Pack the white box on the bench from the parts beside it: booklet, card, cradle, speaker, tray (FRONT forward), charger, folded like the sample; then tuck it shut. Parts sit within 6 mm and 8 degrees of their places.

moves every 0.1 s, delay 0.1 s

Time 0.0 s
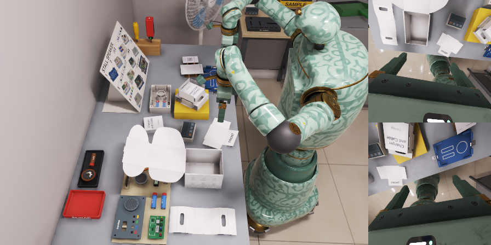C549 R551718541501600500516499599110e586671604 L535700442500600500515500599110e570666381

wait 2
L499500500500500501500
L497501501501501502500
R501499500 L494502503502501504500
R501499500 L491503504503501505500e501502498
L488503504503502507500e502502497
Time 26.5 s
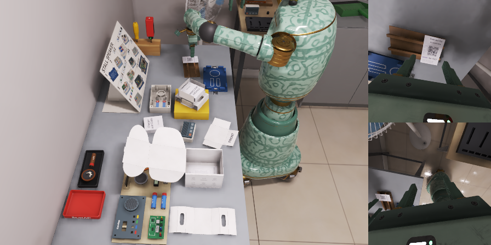C549 R582732680500600500593500538068e648685710 L514767617500600500493500600068e531691550

L497525502
L500519500
L501510500
hold
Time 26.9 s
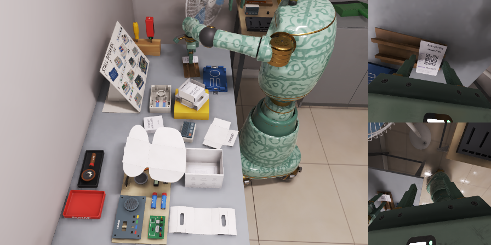C549 R582732680500600500593500538068e648685710 L513777617500600500493500600068e532697551

hold
L500499499500500500489
hold
hold
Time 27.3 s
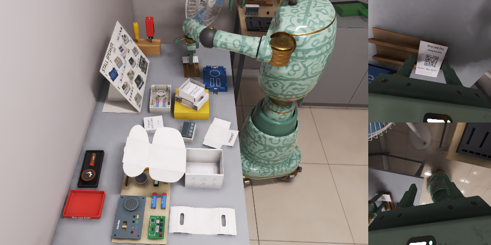C549 R582732680500600500593500538068e648685710 L513777617500600500493500600059e532697551

hold
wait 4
L500486500
L500471498500499500500
L497460491500495500500
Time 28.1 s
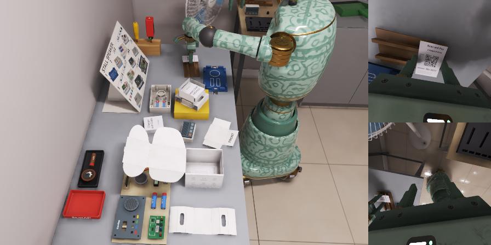C549 R582732680500600500593500538068e648685710 L513771617500600500492500600060e531693550

L494456481500489500500
L489458471500482500500
L486462464499477500500
L485467459499475500500
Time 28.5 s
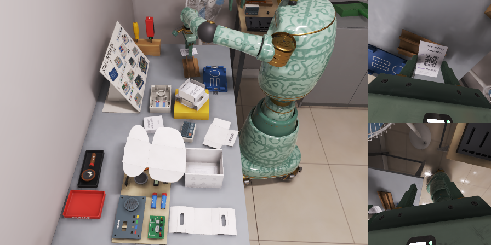C549 R582732680500600500593500538068e648685710 L509756608500600501473499596060e529684542

L484472457500474500500
L483478455500474499500
L483484455500476499500
L485491461499480500500
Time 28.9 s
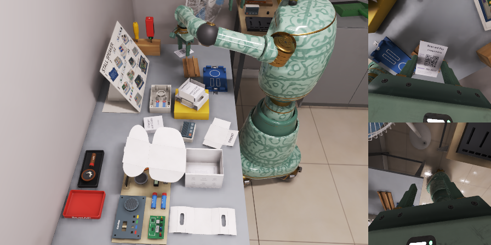C549 R583732680500600500593500538068e648685710 L502745590500600501440499580060e527676525

L489496469499485500500
L494498483499491500500
hold
hold
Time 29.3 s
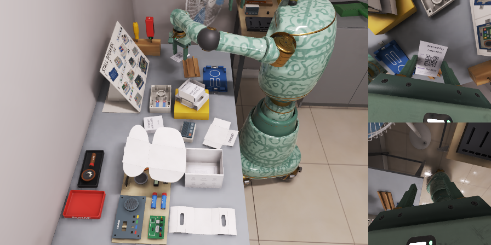C549 R582732680500600500593500538068e648685710 L498743580500600500426500567060e528674515

hold
hold
B500504506
B500511517
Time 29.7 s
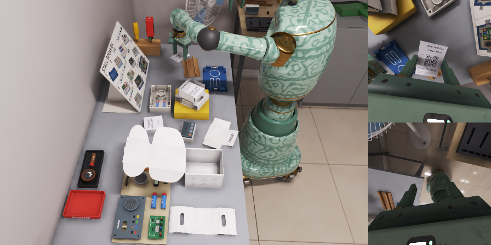C549 R582732680500600500592500538068e647685709 L498743579500600500426500567060e528674514

B499518530
B498526542
B498532553
B498538562
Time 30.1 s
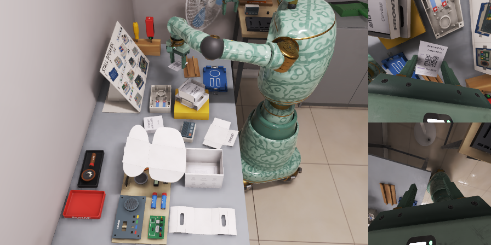C549 R566732662500600500587500549068e628685699 L494743552500600499419500558060e532674491

B497542570
B496545574
B495548578
B495549580
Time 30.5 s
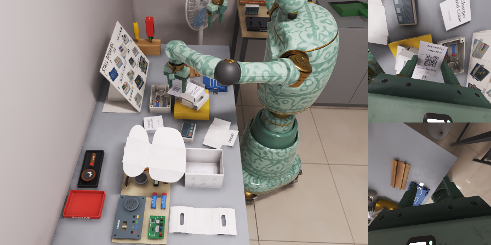C549 R546732631500600500577500564068e604685682 L495744509500600500409500542060e541674462

B496548578
B496545574
B497543570
B497538563
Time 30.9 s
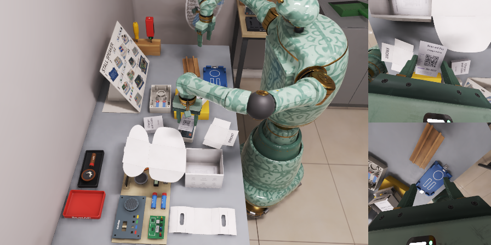C549 R529732588500600501561500579068e574685650 L507744458500600500402500521060e563674421

B498533554
B498526543
B499519532
B500511519
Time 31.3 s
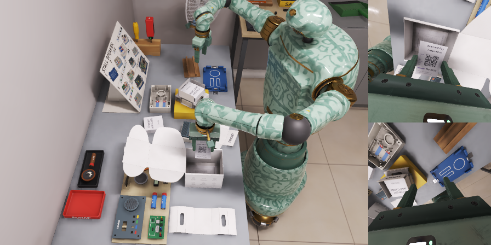C549 R524732556500600501547500588068e556685620 L523744424500600500400500505060e587674394

hold
hold
hold
hold
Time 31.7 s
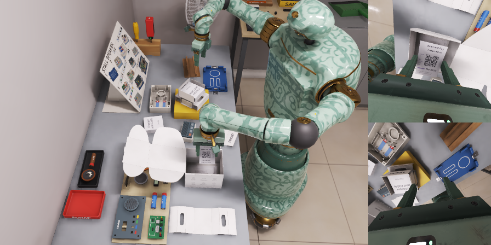C549 R523732554500600500546500589068e555685618 L523744423500600500400500504060e588674392

hold
hold
hold
hold
